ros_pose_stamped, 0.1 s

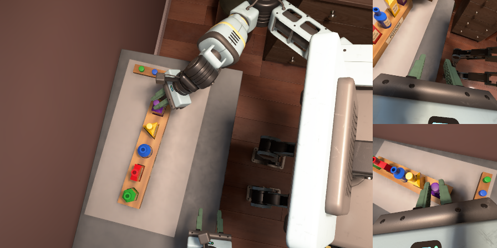R 595 -122 143, 60 35 -72, 49 -87 0, 19. L 372 181 190, 5 -70 -71, -100 -8 1, 42. Base. Camera 452 90 1076, 4 -17 -98, -98 -19 -1
right_pose: {position: {x: 0.5948, y: -0.1220, z: 0.1430}, orientation: {x: -0.897, y: -0.237, z: -0.361, w: 0.098}}
right_gripper: {position: 0.0189}
left_pose: {position: {x: 0.3722, y: 0.1814, z: 0.1896}, orientation: {x: 0.681, y: -0.625, z: 0.278, w: 0.261}}
left_gripper: {position: 0.0422}
base: {forward: 0.0000, left: 0.0000, turn_left: 0.000}

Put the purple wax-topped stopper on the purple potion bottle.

right_pose: {position: {x: 0.5958, y: -0.1219, z: 0.1400}, orientation: {x: -0.896, y: -0.237, z: -0.362, w: 0.098}}
right_gripper: {position: 0.0000}
left_pose: {position: {x: 0.3720, y: 0.1812, z: 0.1898}, orientation: {x: 0.681, y: -0.626, z: 0.278, w: 0.261}}
base: {forward: 0.0001, left: 0.0000, turn_left: 0.000}
